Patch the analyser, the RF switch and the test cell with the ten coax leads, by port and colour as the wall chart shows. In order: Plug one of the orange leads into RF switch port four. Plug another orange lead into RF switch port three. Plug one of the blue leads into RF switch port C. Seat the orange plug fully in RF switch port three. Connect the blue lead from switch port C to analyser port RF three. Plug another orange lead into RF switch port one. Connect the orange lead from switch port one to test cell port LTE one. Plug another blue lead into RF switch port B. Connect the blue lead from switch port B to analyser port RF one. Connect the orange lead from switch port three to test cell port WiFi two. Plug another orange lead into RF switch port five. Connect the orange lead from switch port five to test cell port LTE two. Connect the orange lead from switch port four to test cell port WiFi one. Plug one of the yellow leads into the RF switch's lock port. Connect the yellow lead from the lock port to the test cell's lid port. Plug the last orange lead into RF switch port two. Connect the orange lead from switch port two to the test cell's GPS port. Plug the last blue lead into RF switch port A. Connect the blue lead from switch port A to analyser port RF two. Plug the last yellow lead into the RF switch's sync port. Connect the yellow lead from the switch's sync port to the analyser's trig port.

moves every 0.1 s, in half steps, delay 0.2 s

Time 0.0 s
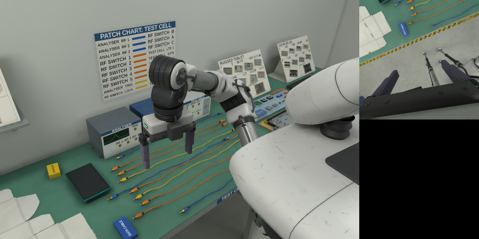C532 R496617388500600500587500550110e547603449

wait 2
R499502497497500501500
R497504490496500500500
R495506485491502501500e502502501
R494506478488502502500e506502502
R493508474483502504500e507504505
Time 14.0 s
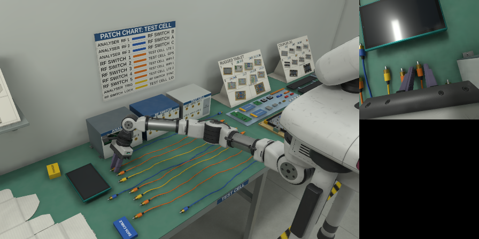C532 R432717488467590474439500579018e541667492

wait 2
R500494503e502490504
R506474508500502500500e511480512
R526448522500512500500e535472533
R546438535500520500500
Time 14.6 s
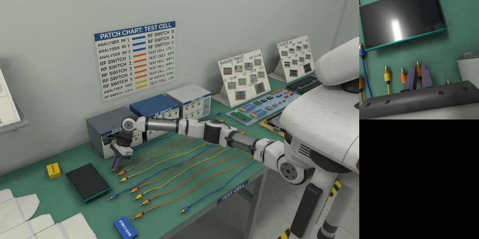C532 R432717488467591474439500579013e542666492

R555446546500528500500
R556460546500534500500
R557470547498538499500
R559474549498538499500e569488536
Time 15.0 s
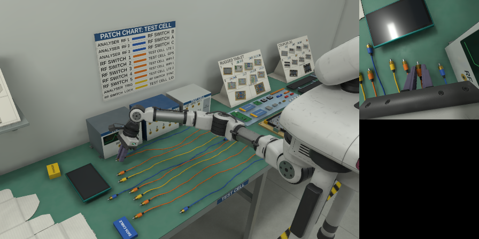C532 R440706495463591479450500586013e552661501

R559478549500536500500e565484533
R559482549500536500500e563484528
R559484551500538500500e561486524
R559486551498538499500e559488520
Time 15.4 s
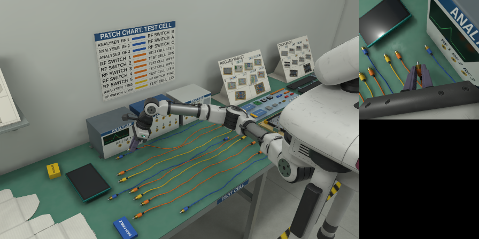C532 R452700505459590490475500597013e566659509

R559488551498536499500e555490516
R560490553500536500500e556492515
R559492554500538500500e553490512
R559496554500538500500e547492510
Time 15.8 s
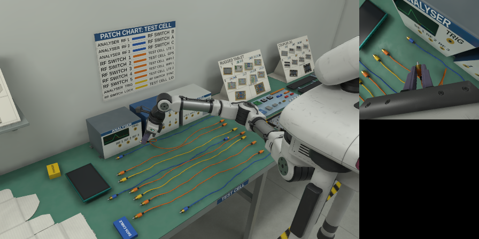C532 R464697516458591501502500600013e579656513

R556496554500536500500e549488508
R559500554500536500500
R558502556498538499500
R556500557501538498500
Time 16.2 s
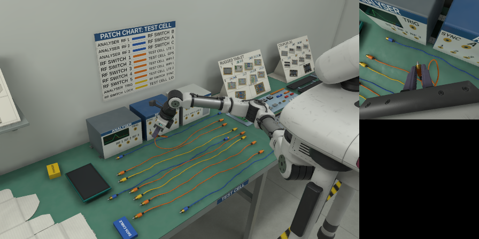C532 R477696527459590513530500596013e591654515

R553508557501536498500
R552514559500536500500e534498503
R549520559500538500500
R545524561500536500500
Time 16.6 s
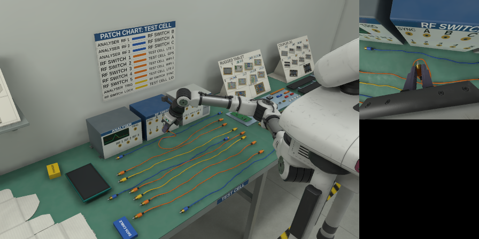C532 R489696539464591523554500584013e599654516

R535534557500530500500
R525542554500524500500
R511538539500514500500e492512501
R499528523
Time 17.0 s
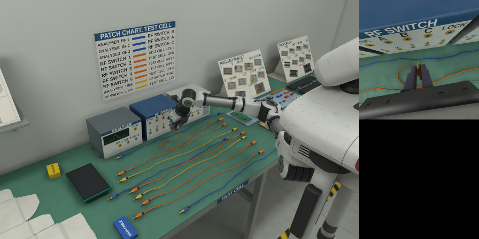C532 R498702552471591531574500568013e604656516

R496516510
hold
hold
hold
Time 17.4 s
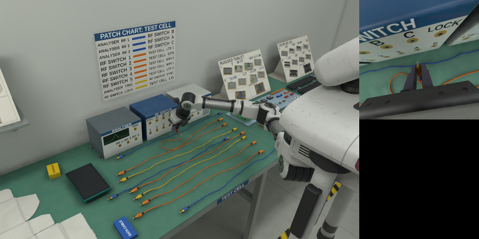C532 R499708558473591533578500563013e603659516

hold
hold
hold
R495498512
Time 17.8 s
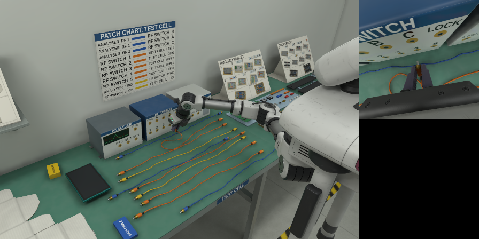C532 R499708558473591533578500563013e603659516

R490498523
R488498526
R485500524
R484500521
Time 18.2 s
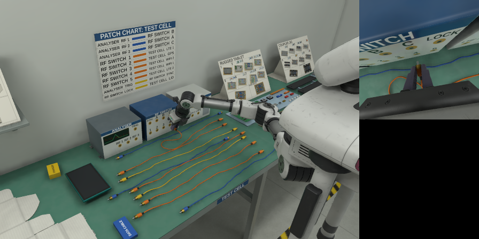C532 R498708561473591533578500563013e601659516

R486500519
R487500518
R484500518
R487502515
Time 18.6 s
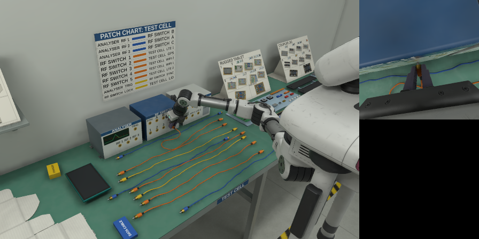C532 R495708565474591532578500563013e597659516

hold
hold
hold
R497500503503500503500e504492501
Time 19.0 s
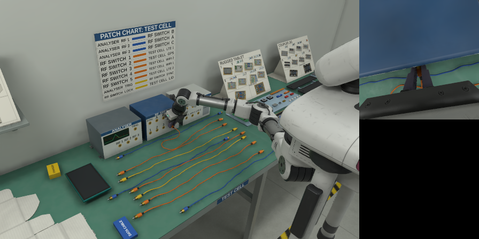C532 R494708566474591532578500563013e594659515

R500500497
R501500496
hold
R501500496500500500500
hold
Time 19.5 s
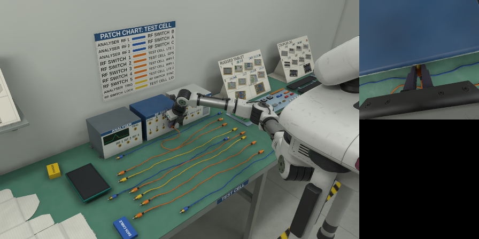C532 R494708566473591533578500563013e595658516

hold
hold
R501500496498500499515
hold
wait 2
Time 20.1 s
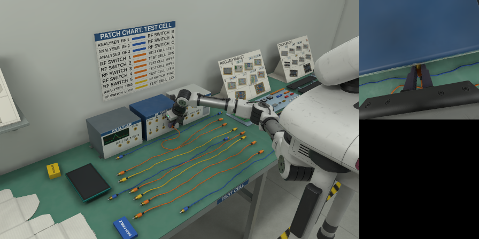C532 R494708566473590533578500562013e596658516

hold
hold
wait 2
R505482491
R511464478500498500503
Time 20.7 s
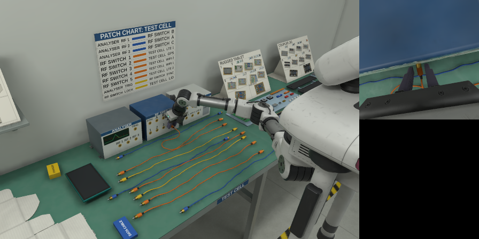C532 R494708565474591533578500563028e596658516

R510448455500490500500
R504444435500480500500
R493454422500472500500e526478501
R488466420500466500500e517486502
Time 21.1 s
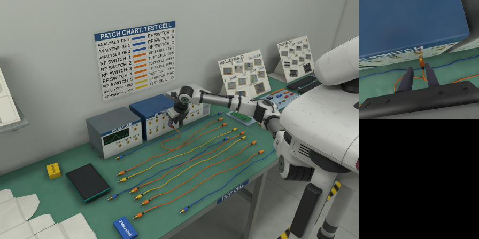C532 R496700558472591532575500566031e599655516

R480476419500462500500e509494502
R476484418498460499500e502498501
R473488418498460499500e493500502
R472490417500462500500e492504501
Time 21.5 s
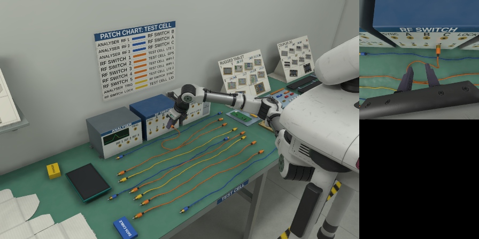C532 R493693541465590524556499583031e603652516

R472496417499462502500e487504502
R470498418500462500500
R469498420500462500500
R469500417500462500500
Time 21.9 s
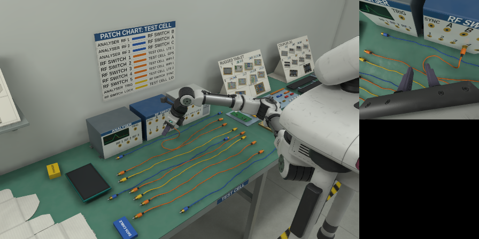C532 R487691524460591513530500595031e601653516

R469504420500462500500
R469506420498462499500e467504498
R468508419497462500500e466504497
R468510419499462502500
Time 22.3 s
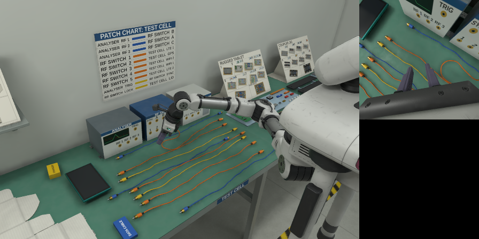C532 R481692507458591502503499600031e596655516

R469512420500462500500
R468516421500462500500
R466516423500462500500
R469518423500462500500e450512488
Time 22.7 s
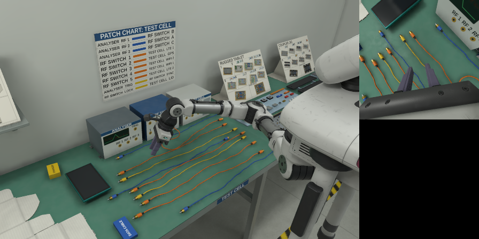C532 R474694490459591490475500597031e587656515

R469522423500462500500e448508486
R471528424500462500500
R471532430500470500500
R474534435500478500500
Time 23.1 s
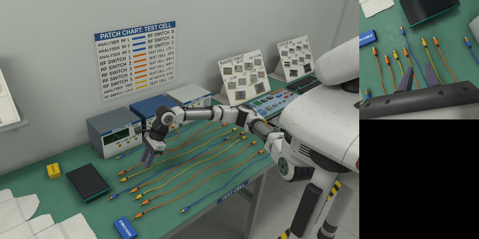C532 R467698473464591479449500586031e576659512

R481532452500486500500
R489526470
R496514486
hold
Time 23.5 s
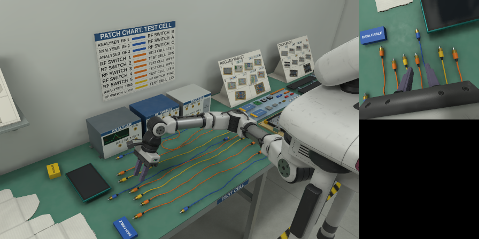C532 R463705461467591474437500578031e567663509

R500500500
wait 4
R500500503
hold
hold
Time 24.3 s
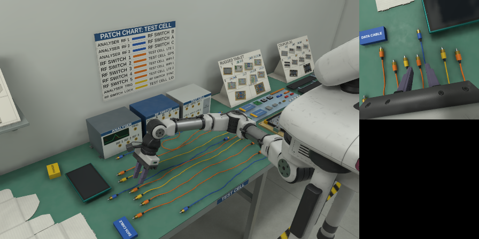C532 R463706460467591474437500578031e566664508

hold
R495516490e498500499
R490530484500498500500
R487540481
R489542482
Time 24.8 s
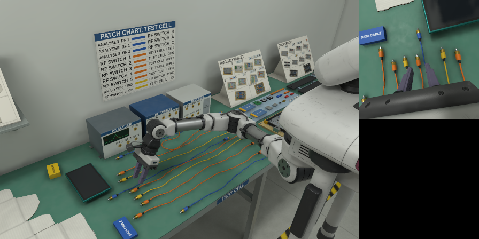C532 R462707460467591474437500578031e566664508

R492538488
R494528495
R496516499
R498506499
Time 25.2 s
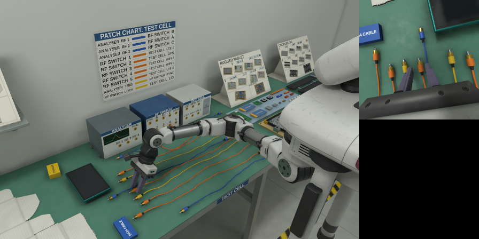C532 R460716456468591473436500577031e563668506

R498506499500498500469
R498506499
hold
hold
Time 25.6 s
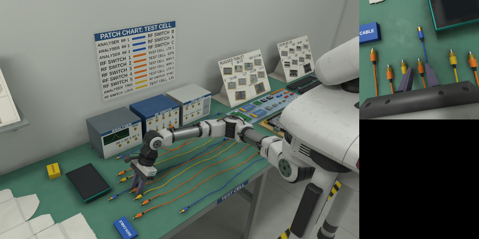C532 R460717456467591474436499577031e563669506

hold
hold
R502506494497500497500
hold
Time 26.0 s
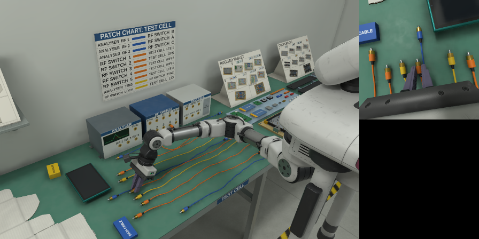C532 R459717457467591474436498577013e563669506

hold
hold
hold
hold
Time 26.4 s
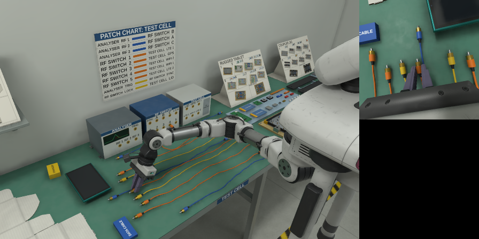C532 R459717457467591474437499577013e563669506

hold
hold
hold
R504504493
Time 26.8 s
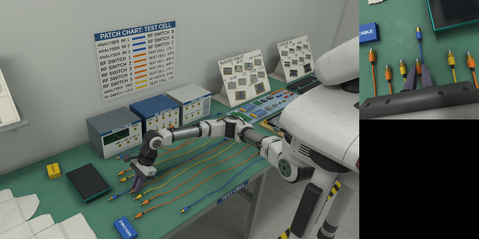C532 R459717457467591474437499577013e563669506

R505488497
R512468505498502499500e509480508
R519448530500510500500e525470517
R528438553500520500500e541466523
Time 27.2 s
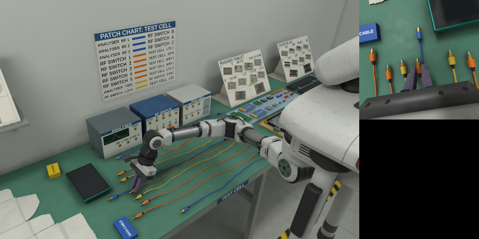C532 R460716456467591473436500577013e563669506

R531446565498530499500e553470525
R531460567500536500500
R531470567500538500500
R530476569500538500500
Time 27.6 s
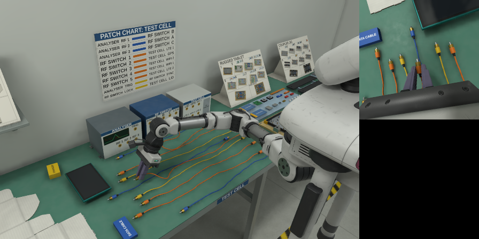C532 R465705466464591478447500585013e571662510

R530480572500538500500e549484514
R530482572500538500500e548478512
R530484574500538500500
R531488574501538498500
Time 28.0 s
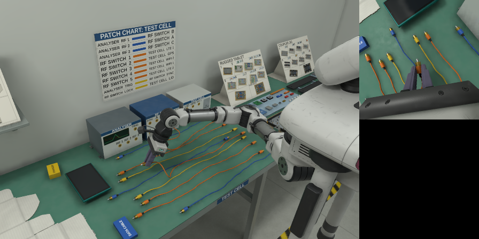C532 R471699480459590488473500596013e581659514

R529490576501538498500
R528492575500538500500
R528494575500538500500e531490504
R529496576500538500500e534488503
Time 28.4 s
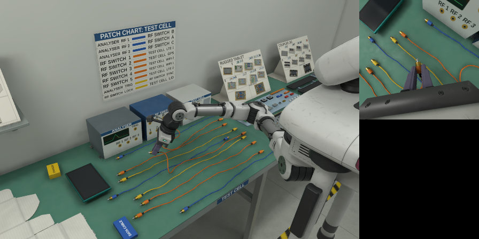C532 R478696496458591501501500600013e590656515

R528498575500538500500e530490502
R526500576500538500500e523492501
R525504578500538500500
R525508578500538500500
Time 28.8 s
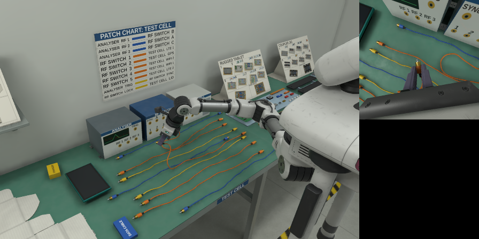C532 R483695512459591512528500596013e597655516

R524510576501538498500
R522514575501538498500e503498500
R519518575500538500500e500498500
R515524574500536500500e495504503
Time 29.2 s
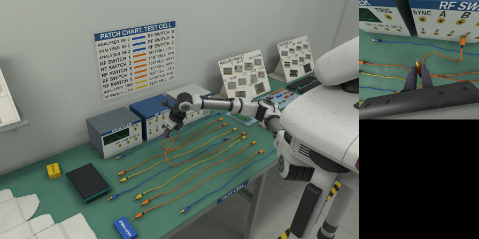C532 R489697528464591523554500584013e600655516

R509534569500530500500e487512499
R501540562502524501500e486518498
R496536544502514501500e486518498
R495528524501506498500e489514498
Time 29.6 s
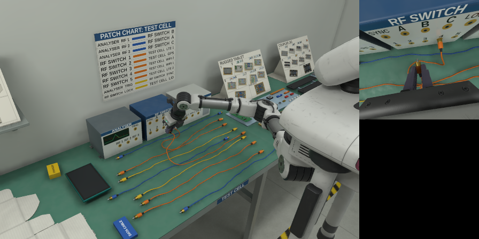C532 R492702544472591531573500568013e599656516

R496518510e493508499
R497504503e497500500
Re500500500
hold
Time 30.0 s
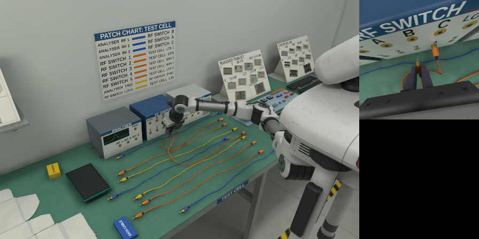C532 R491708550474591533578499563013e596658516

hold
hold
hold
hold
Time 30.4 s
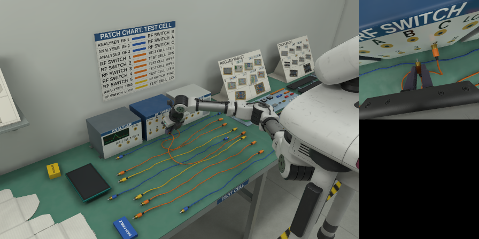C532 R491708551474591533578499563013e596658516

hold
hold
R497500513
R492500525
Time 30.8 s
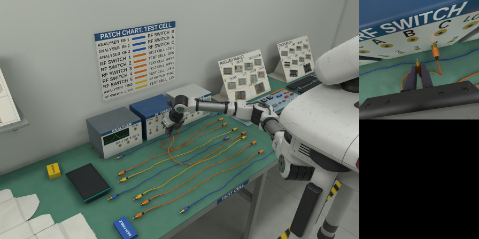C532 R491708550474591533578499563013e596658516

R489500528
R487500524
R486500522
R486500519
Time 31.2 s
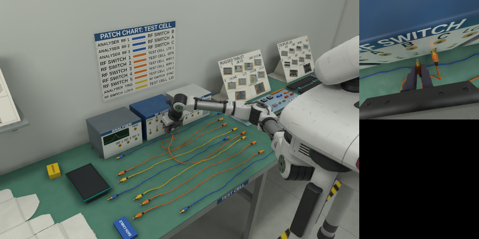C532 R489708554474591533578500563013e593659515

R482500524
R478502528e483494498
R479502527
hold
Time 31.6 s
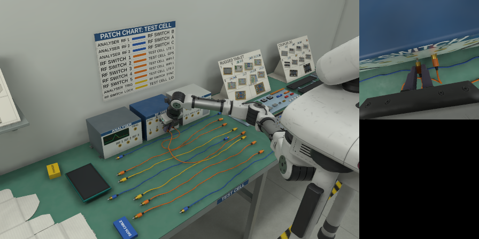C532 R488708556476592531578499563014e590659515

hold
hold
hold
R497502503
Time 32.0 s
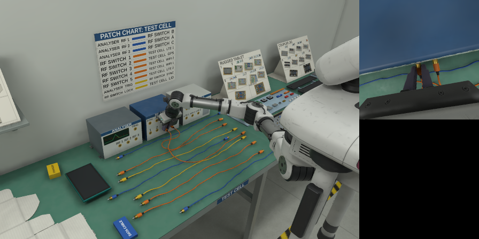C532 R486708558475592532578499563013e588658515

R501500498
R501500496
R501500496
hold
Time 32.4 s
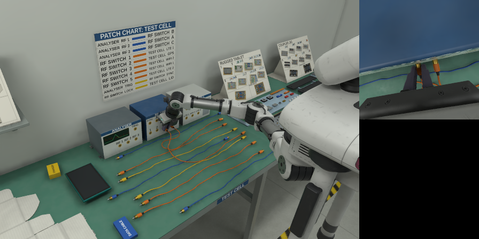C532 R486708558474591533578499563013e589658515

hold
R501500496499500502515
hold
hold
hold
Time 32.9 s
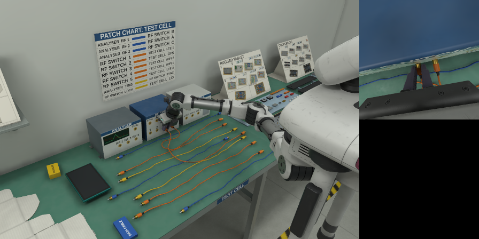C532 R486708558473591533578500563015e590658515

hold
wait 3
R503484497
R508468499
R525458508500502500500
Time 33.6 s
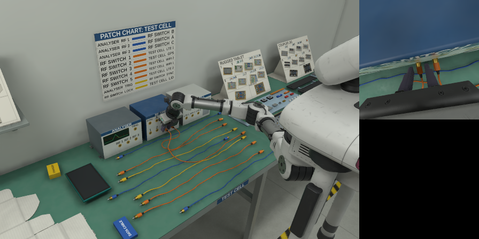C532 R487708558473591533578500563028e590658515

R544458523500508500500
R567464542500516500500e543476506
R582472555500524500500e547480504
R589480562500528500500e548488502
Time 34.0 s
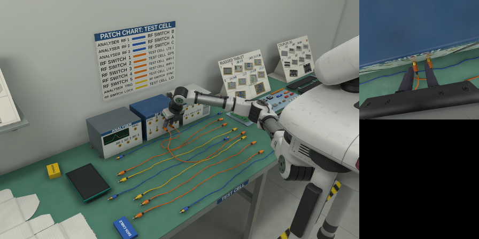C532 R492700560474591534579500561028e594655516

R589484565500530500517e545492500
R591490566500530500500
R591494566500530500500
R591500566501530498500
